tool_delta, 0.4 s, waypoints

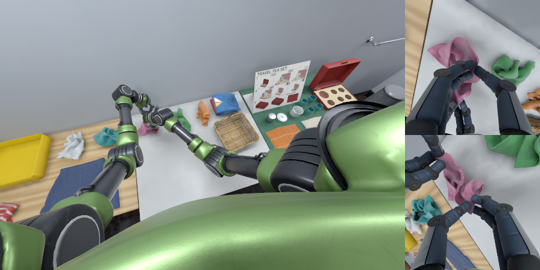R -318 763 440, -28 93 22, 93 32 -19, 0, tips 0 -11 145, 12 6 147, -12 4 147. L -359 762 536, -6 100 3, 78 3 62, 0, tips 0 10 146, 12 -4 147, -12 -5 146. Base. Camera 1682, 0 90 44, 100 0 0

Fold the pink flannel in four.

R479524468t500528483i500477487m500476487 L483465481t500471482i500524487m500522488 B500500500
